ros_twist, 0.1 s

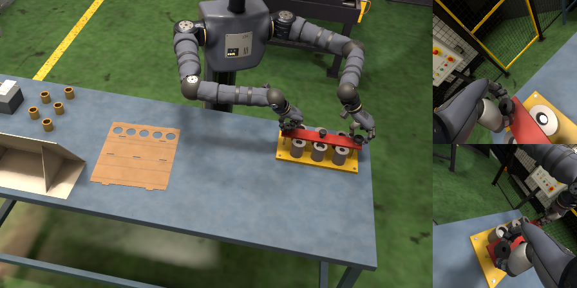R 509 105 121, -1 -1 -100, -12 99 -1, 32, tips 14 23 124, 24 71 125, 6 69 125, -10 40 63, -21 39 57. L 636 364 122, 0 1 -100, -62 -78 0, 31, tips 16 -23 124, 24 -70 126, 5 -70 125, -10 -40 63, -21 -39 57. Base. Camera 1678 -592 1371, -66 22 -72, 27 96 5

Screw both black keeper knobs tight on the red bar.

right_twist: {linear: {x: -0.004, y: -0.001, z: 0.001}, angular: {x: 0.01, y: -0.02, z: -1.47}}
right_gripper: {position: 0.017}
right_thumb: {thumb_x: 0.000, thumb_y: 0.000, thumb_z: 0.000}
right_index: {index_x: 0.000, index_y: 0.000, index_z: 0.000}
right_middle: {middle_x: 0.000, middle_y: 0.000, middle_z: 0.000}
right_ring: {ring_x: 0.000, ring_y: -0.001, ring_z: -0.014}
right_little: {little_x: 0.000, little_y: 0.000, little_z: 0.000}
left_twist: {linear: {x: 0.000, y: 0.000, z: 0.000}, angular: {x: -0.02, y: 0.03, z: -1.46}}
left_gripper: {position: 0.017}
left_thumb: {thumb_x: 0.000, thumb_y: 0.000, thumb_z: 0.000}
left_index: {index_x: 0.003, index_y: 0.015, index_z: -0.005}
left_middle: {middle_x: 0.000, middle_y: 0.000, middle_z: 0.000}
left_ring: {ring_x: 0.000, ring_y: 0.000, ring_z: 0.000}
left_little: {little_x: -0.002, little_y: -0.001, little_z: -0.011}
cmd_vel: {linear: {x: 0.000, y: 0.000}, angular: {z: 0.00}}
